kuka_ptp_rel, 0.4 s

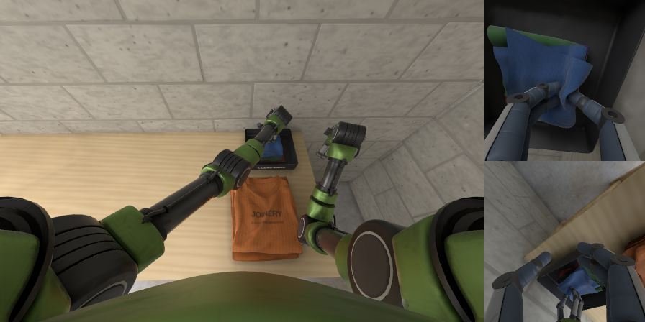R joints 18 12 125 -7 -88 -166, 539 -373 172, 17 0 -99, -83 53 -14, 39, tips 0 -29 145, 12 28 147, -12 27 146. L joints -35 53 36 -28 -60 -133, 695 -161 63, 0 0 -100, 100 7 0, 10, tips 0 14 145, 12 -13 146, -12 -13 146. Torso joints 580. Base. Head 0 58. Camera 104 -2 771, 53 0 -85, 0 -100 0

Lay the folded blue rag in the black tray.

L: PTP_REL {A1 0.28, A2 1.97, A3 -3.68, A4 -0.35, A5 1.64, A6 0.67}
L: GRIP(24.8)
L: SET_thumb({thumb_x 0.0, thumb_y 3.3, thumb_z -0.3})
L: SET_index({index_x 0.0, index_y -4.5, index_z -0.3})
L: SET_middle({middle_x 0.0, middle_y -3.4, middle_z 0.1})
